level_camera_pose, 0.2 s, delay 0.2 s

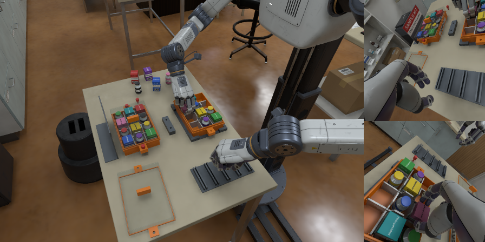R 22 696 747, 0 100 -2, 39 -2 -92, 39, tips 15 19 124, 24 73 125, 7 74 126, -10 42 59, -22 41 54. L 138 608 402, 0 100 0, 93 0 -37, 23, tips 15 -28 124, 24 -66 126, 6 -66 125, -10 -41 66, -21 -39 59. Base. Camera 761, 0 72 69, 100 0 0
R505674437500600498539498408039t500500500i500500500m500500500r500500500l500500500 L534652351500600500593500463023t500500500i500500500m500500500r500500500l500500500 B500500500

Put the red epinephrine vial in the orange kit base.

R505669439500600498539498408039r500499505l501498504 Ll500500499
